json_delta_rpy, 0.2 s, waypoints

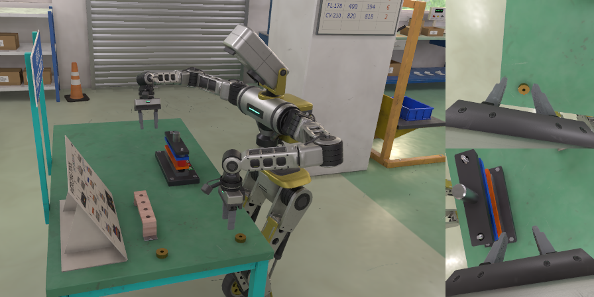R 427 -350 169, 6 36 -93, 99 -17 0, 52. L 426 360 102, 0 1 -100, -24 -97 0, 52. Base. Camera 1052 1345 861, -47 -79 -40, -87 49 6

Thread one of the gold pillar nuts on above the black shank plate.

{"right": {"position": {"x": -0.1, "y": -0.1, "z": 0.1}, "rotation": {"roll": 0.0, "pitch": 0.0, "yaw": 0.5}}, "left": {"position": {"x": 0.0, "y": -0.1, "z": 0.1}}, "base": {"forward": 0.5, "left": 0.0, "turn_left": 7.0}}
